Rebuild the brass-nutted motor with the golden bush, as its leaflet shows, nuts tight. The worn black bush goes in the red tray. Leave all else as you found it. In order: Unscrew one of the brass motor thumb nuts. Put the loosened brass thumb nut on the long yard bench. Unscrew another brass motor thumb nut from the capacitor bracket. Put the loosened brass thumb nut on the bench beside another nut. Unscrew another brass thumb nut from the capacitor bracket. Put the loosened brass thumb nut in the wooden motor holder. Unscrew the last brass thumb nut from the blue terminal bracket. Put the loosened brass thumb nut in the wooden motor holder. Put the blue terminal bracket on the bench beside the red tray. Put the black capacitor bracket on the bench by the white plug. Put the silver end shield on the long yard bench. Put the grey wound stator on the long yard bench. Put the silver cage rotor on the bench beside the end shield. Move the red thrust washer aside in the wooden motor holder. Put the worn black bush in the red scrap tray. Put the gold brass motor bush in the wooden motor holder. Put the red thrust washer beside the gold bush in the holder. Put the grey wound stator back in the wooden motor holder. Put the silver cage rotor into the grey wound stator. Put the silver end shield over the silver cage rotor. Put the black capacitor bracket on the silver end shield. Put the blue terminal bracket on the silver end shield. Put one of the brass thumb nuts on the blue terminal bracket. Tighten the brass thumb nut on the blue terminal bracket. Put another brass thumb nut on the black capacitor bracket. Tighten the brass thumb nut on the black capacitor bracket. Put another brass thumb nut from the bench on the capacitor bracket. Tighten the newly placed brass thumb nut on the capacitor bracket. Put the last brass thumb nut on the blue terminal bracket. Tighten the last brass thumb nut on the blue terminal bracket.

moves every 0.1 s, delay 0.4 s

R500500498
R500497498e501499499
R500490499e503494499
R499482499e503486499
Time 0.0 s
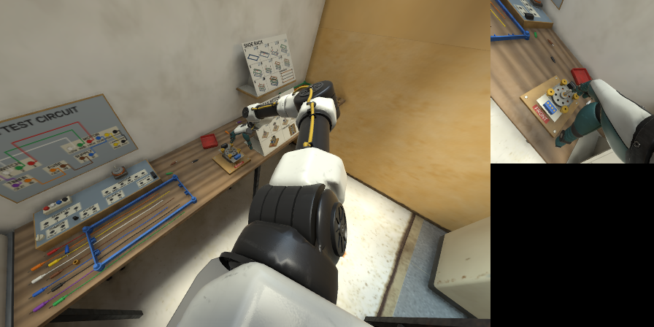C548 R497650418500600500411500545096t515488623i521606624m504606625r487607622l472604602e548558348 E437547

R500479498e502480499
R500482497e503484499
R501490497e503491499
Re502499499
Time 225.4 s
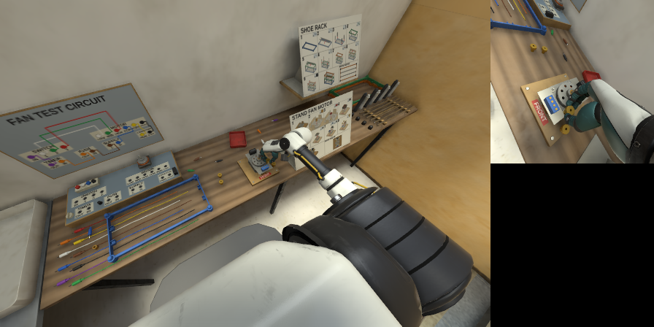C555 R530669370500600500412500548014t515533624i524561625m506563625r490543556l478542551e584618287 E471555

R499500498500548500500i500501500m500501500
R499500499501551500500
R499500499501554499500
R498501499500557499500i500499500
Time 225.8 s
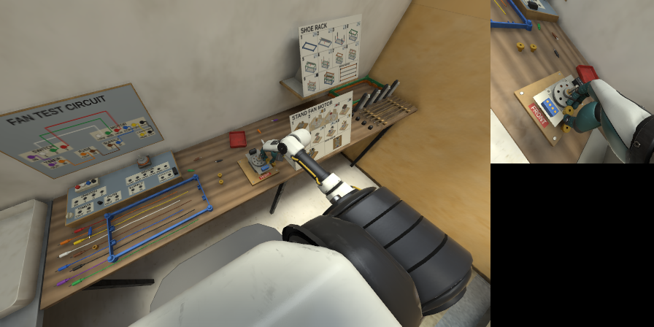C555 R530668370500600499426501567019t516530624i523564625m506565625r491542556l478541551e584619285 E471555

R498501499500560499500t500499500i501500500r500500501l501500501
R498502500500562499500t499498500i500501500r500498503l501498502
R498503500499563499500i500501500
R498504499499563498500r499500503l500499503
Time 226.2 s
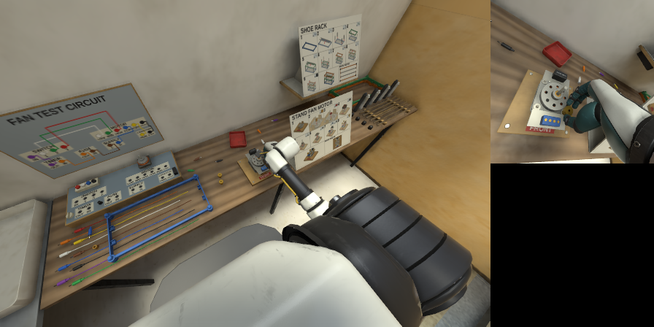C555 R530668370499600500497500600020t516530624i523564625m505565625r491542556l478541551e564632273 E471555

R498503499499563498500t500499500i500501500m501501500r499500503l500500503
R498502499499563498500r500500504l501499503
R499501500499554499500r500499504l500500502
R499501499499532499500r500500504l500500502
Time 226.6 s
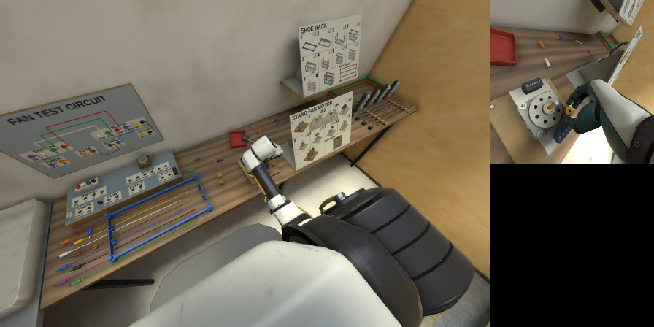C555 R530668371498600500566501575022t515528624i523565625m505565625r491540559l479539553e545636276 E471555

R500501498499512499500r500500502l500500502
Rr500500502
R499500499l500500502
Rt500503500i501498500m500497500
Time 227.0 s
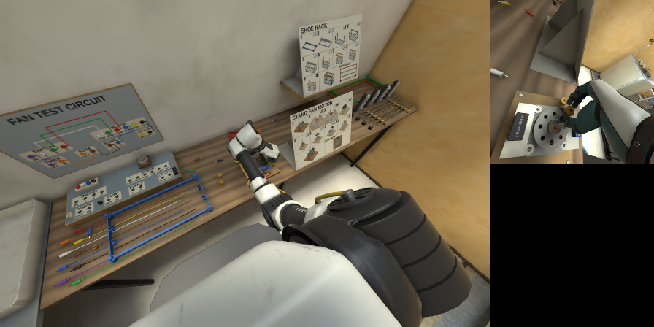C555 R530669371499600501600501508023t515528624i523566625m506566625r490540564l479539556e529630290 E471555

Rt500504500i501496500m500495500
R500501499500497500500
R500501499500479500500t500508498i499497499m500496498r500500499
R500501499500457500500t502520493i498491497m499491496r500500497l501501498
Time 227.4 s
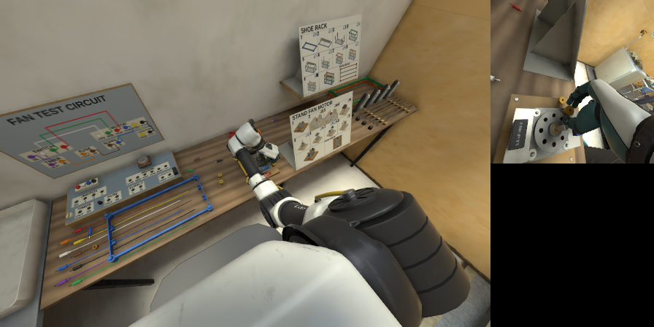C555 R530669371500600500600500503023t515528624i523566625m506566625r490540566l478539559e528629293 E471555

R499501498500442501500i498493497m499492496
R500500498501438500500t501520492i499492497m500491496r500500497l501501497
R501500499501437500500t501523491i499490497m500490496r500500497
R501500500501437500500t501525489i498487496m500488495r500500497l500500498
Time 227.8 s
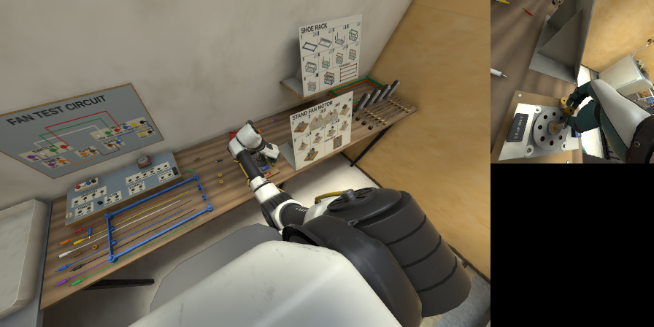C555 R530669370500600500598501521015t516532624i524562625m506562625r490540566l478539559e529630291 E471555

R501500500500438501500t501528487i498486495m499487494r500500497l500500498
R500500500500439501500t501527488i498488496r500500497l500500498
R500500500500441501500t500523491i498490497m500491496l500501498
R500500500500445501500t499519493i498492497m501492497r500501497l500501498
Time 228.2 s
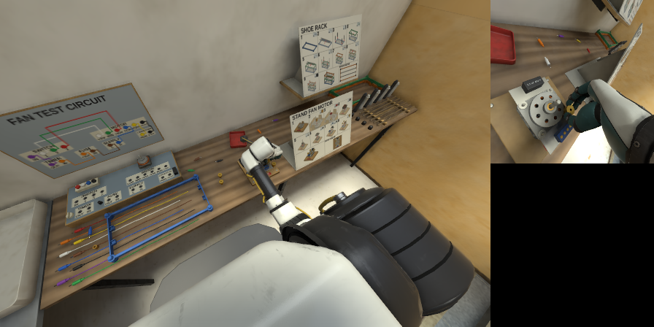C555 R530669370500600499549501587012t517534623i524561624m506561624r490540562l479540556e543636276 E471555

R500500501500447501500t499515495i498494498m501494498l500501498
R500500501500449501500t498512496i499495498m501496498l500501498
R500500501500451501500t498509497i499497499m500497499r499501499
R500500500500465502500
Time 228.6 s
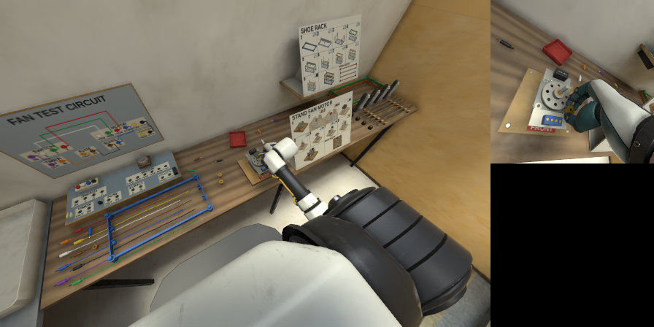C555 R530669370501600499470501595011t517534623i524561625m505561624r490540559l479541553e568631274 E471555

R499499500499483502500t499512496i499495498m500495498r499502499
Rt500517494i499492498m500492497
Rt499514495i499494498m500493497
R499500500500500500500t499512496m500494498
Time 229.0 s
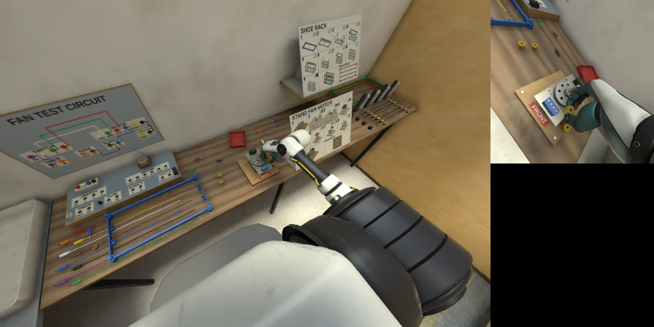C555 R530669370501600501414500552013t516533624i523562625m506562625r490541556l478542551e584618286 E471555

Ri499495498m500495498
Rt499511496
Rt499508498i499497499m500497499
R499500500500501500500t500502500i500499500m500499500
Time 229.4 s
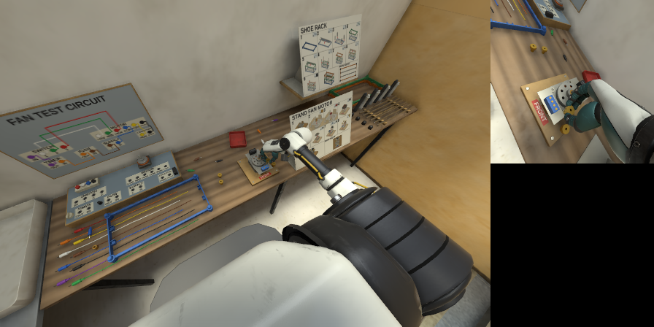C555 R530669370500600500412500548013t515534623i524561624m506562625r490543556l478542551e584618287 E471555

R499499500500507500500t500499500i500502500m500502500
R499499500500523499500t500498500i500503500m500503500
R499500500500538499500
R499500499500548500500
R499500499500551500500i500499500
R499499499500553499500t500500499
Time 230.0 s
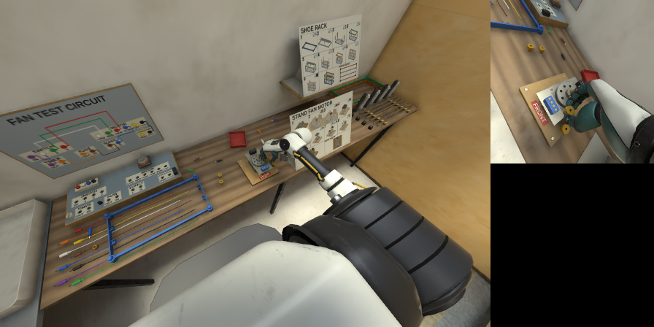C555 R530669370500600500419500559018t515531624i524563625m506564625r490543556l478542551e584619285 E471555

R498500499500557499500
R498501499500560499500
R498502499500561498500
R498502500500562498500
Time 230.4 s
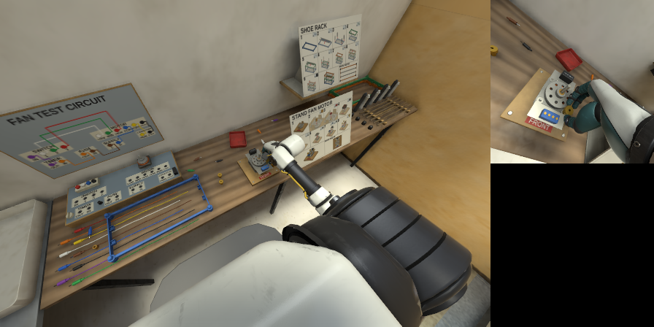C555 R530668370499600499465501594019t515530624i524564625m506565625r490543556l478542551e577626277 E471555

R498503500500564498500
R498503500500564499500
R498502500499563499500
R499501500499558499500
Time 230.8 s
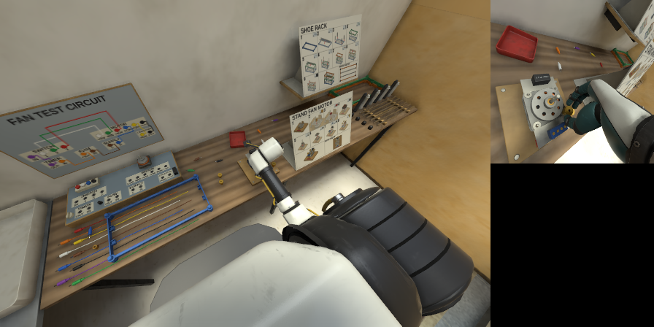C555 R530668370499600499543501590019t515530623i524563625m506565625r490543556l478542551e552635274 E471555

R499501499499538498500t500499501i500501500r500499504l501498502
Rt500498501i500502500m500501500l501498503
Ri500502501r500498507l501498506
Ri500502501
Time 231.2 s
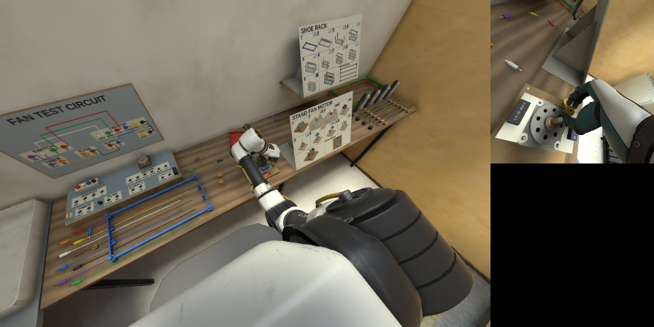C555 R530669371498600501599501517019t515530623i524563625m506565625r490543556l478542551e530631290 E471555

Rr500500503l500499503
Rr500500502l500500502
Rt500504500i500496500m501496500r500500503l500500502
Rt502513497i499493498m500494498r500500501l500500501
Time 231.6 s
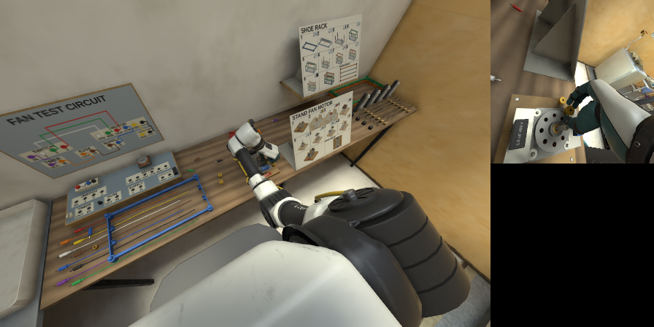C555 R530669371500600500600500503023t515528624i524566625m506566625r490541563l479539557e528629293 E471555

R500500499500494500500t500504500i500496499m500496500r500500502l500500501
R500501499500473501500t501513496i499492498m500494498r500500499l501500500
R500500499500451501500t503528489i498485495m499488495r500500497l501501498
R500500498501439500500t505536481i497481492m499483491
R500500499501437500500t504532485i497484494m499486493r500500497l501500497
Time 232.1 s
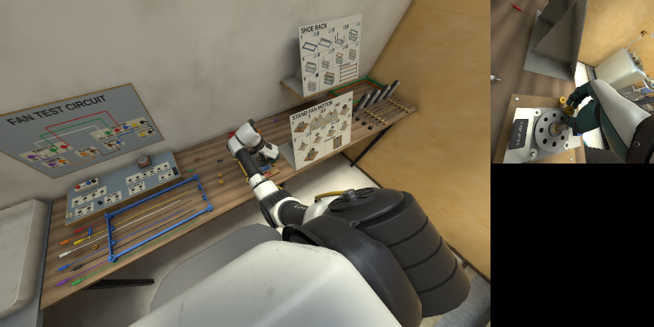C555 R530669370500600500600500503016t515531624i524563625m506563625r490541565l478539559e528629293 E471555

R501500499501437500500t502529487m500487494r500500497l500500498
R501500500501437500500t500524490i498486495m501490496l500500498
R501500500501438500500t499520492i499489496m501493497r500500497l500500498
R500500500500439501500t497513496i499493498m501496499l501501498
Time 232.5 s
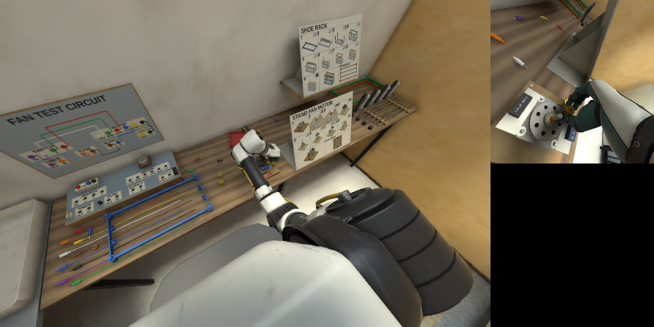C555 R530669370499600499584501555011t516534623i524561625m505560624r490541563l479540557e535634282 E471555

R500500500500442501500t496508498i499496499m501498500r500501497l500501498
R500500500500445501500t496505498i499497499m501499499l500501498
R500500500500448501500t497504499i499498500m501499500
R500501500500450501500t498502499m500499499r500501500
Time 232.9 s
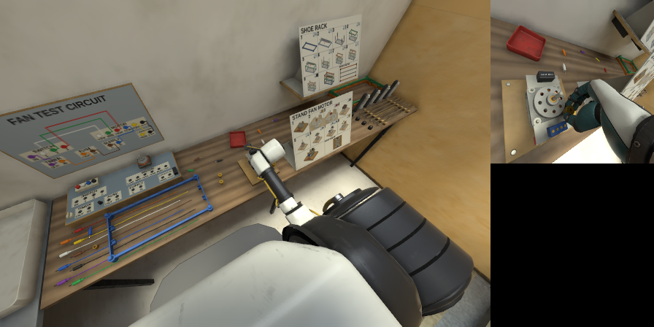C555 R530669370500600499513501599011t517534624i524561625m505560624r490541560l479540555e558634273 E471555

R500500501500454501500t499505499i499497499m500497499r500501501l500500501
R500500500500470501500t500507498i499496499r500501500
Rr500501499l500501500
R500500500499497501500t500508498i499496499m500497499l500501499
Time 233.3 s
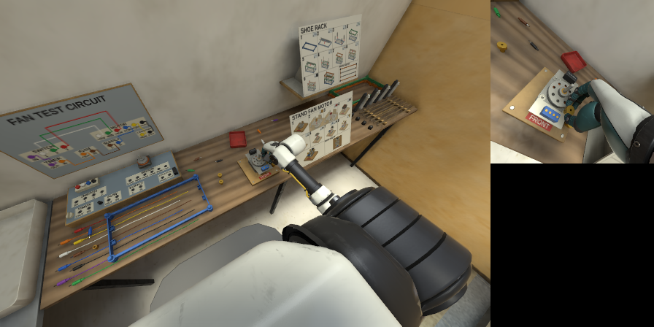C555 R530669370501600500434501576014t514532624i524561625m506562625r490541557l478541552e582621282 E471555

Rr500501498l500501498
hold
Rt500506498m500497499
Rt500503499i500498499m500499499
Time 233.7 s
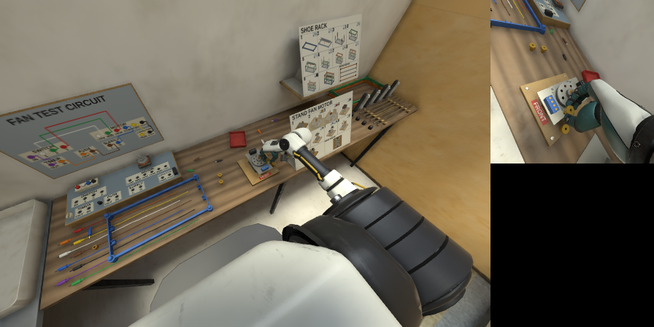C555 R530669370500600500412500548014t514533624i524561626m506562625r490543557l478541552e584618287 E471555

R499500500500501500500t499500500i500499500m500499500r500500501l500500501
R499500500500511499500t500498500i500502500m500502500
R499500499500529499500t500496500i500504500m500504500
R499499499500543500500
R498499498501549500500t500498500m500502500
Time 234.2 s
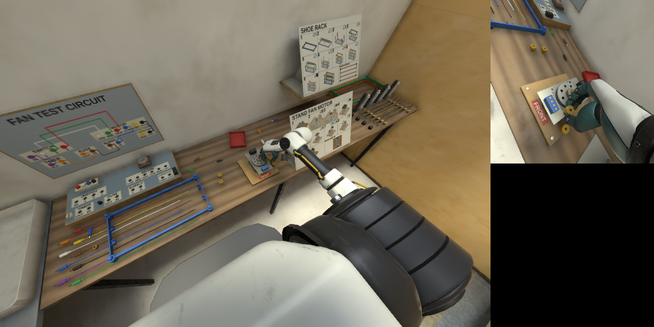C555 R530669370500600499412500548014t515532624i524562625m506562625r490543556l478542551e584618288 E471555

R498499499501551499500i500502500r500498503l500500501
R498500499500554499500t500499500r500499504l501497503
R498500500500557499500i499500500r500498506l501499503
R498501500500560499500m500501500l501498505
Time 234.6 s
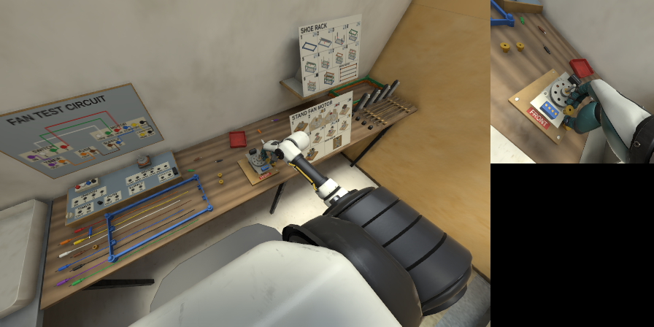C555 R530668370500600499446500584022t514529624i524566625m506566625r490543557l478542552e579624279 E471555

R498502500500562499500r500499504
R498503499500563499500r500499503l500499504
R498503499500563498500r500500502l500500502
R498502500499563498500r500500501
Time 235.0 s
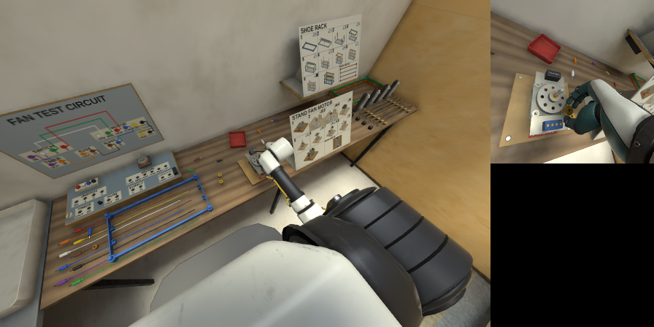C555 R530668370499600499510501600023t514528624i524566626m506566625r490541562l478540555e563633273 E471555

R498502500499563499500
R498501500500553499500
R499500499499531499500
R499500499499511499500
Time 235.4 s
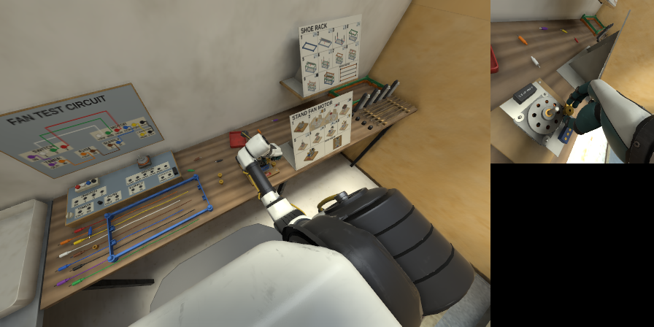C555 R530669370499600500587501549023t514528624i523566625m506567625r490540566l478539559e535634282 E471555

hold
hold
hold
hold
